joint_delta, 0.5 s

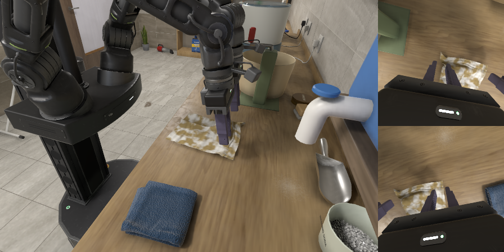R joints -11 31 -1 91 -28 52 25, 602 -148 953, 21 0 -98, 0 -100 0, 28. L joints -42 44 -30 84 -3 52 20, 602 32 953, 21 0 -98, 0 -100 0, 28. Torso joints 543. Camera 648 -600 1296, -25 78 -58, 95 32 2

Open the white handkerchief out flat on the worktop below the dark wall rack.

R519564520452480488514500 L532566516438515494496500
